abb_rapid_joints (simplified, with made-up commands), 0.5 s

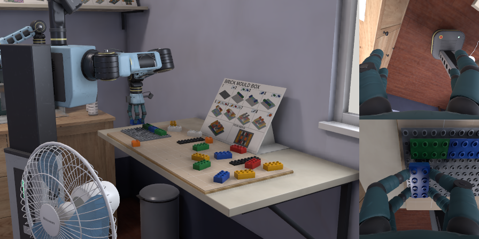R joints 93 17 -108 86 -86 74 2, 476 -33 68, -1 -1 -100, -41 -91 2, 25, tips 19 -20 130, 19 21 131, -19 21 131, -19 -20 131. L joints 95 104 -64 125 -72 115 -65, 286 420 299, 0 0 -100, 0 -100 0, 112, tips 19 66 131, 19 -66 131, -19 -66 131, -19 66 131. Torso joints 735. Base. Camera -1062 -1314 510, 81 54 -22, 55 -83 -1
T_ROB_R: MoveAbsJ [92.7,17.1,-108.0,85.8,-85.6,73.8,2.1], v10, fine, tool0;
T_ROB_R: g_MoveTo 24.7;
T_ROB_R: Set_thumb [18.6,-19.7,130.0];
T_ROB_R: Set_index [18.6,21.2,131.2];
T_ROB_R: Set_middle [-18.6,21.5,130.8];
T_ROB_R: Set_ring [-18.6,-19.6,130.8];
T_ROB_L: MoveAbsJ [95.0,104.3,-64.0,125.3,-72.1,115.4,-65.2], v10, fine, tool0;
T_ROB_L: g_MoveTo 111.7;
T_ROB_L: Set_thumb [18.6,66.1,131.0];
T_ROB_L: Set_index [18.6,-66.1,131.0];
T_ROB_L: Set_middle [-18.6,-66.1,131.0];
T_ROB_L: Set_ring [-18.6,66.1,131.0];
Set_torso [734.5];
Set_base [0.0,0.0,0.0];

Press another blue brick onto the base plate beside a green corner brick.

T_ROB_R: MoveAbsJ [92.5,16.2,-110.1,85.4,-86.0,71.7,3.1], v20, fine, tool0;
T_ROB_R: g_MoveTo 10.0;
T_ROB_R: Set_thumb [18.6,4.9,118.8];
T_ROB_R: Set_index [18.6,-17.7,109.2];
T_ROB_R: Set_middle [-18.6,-15.5,108.8];
T_ROB_R: Set_ring [-18.6,17.2,109.4];
